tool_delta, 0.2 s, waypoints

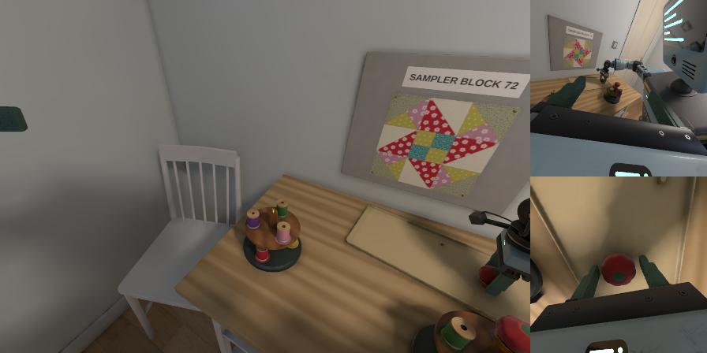R 546 503 317, 0 100 -1, 62 0 78, 70. L -217 60 133, 98 7 16, 17 -12 -98, 110. Base. Camera 1337, 0 55 83, 100 0 0

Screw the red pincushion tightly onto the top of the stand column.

R500500502 L500500500 B500500500
